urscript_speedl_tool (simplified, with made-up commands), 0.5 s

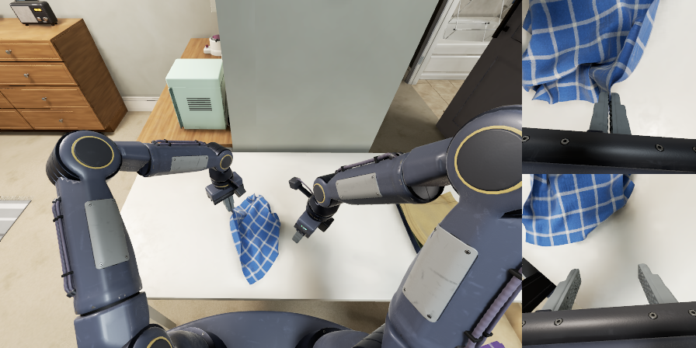R 127 629 340, -13 98 11, 65 0 76, 73. L -107 692 457, 7 99 -9, -79 0 -62, 2. Base. Head 0 49. Camera 1577, 0 75 66, 100 0 0

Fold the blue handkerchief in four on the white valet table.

right: speedl(in_tool([-0.020, -0.052, 0.016, 0.00, 0.00, 0.00]), a=5)
right: rq_move(95)
left: speedl(in_tool([-0.060, 0.025, -0.046, 0.01, 0.06, -0.11]), a=5)
left: rq_move(255)
set_base([0.000, 0.000, 0.000])
set_head([0.00, 0.00])
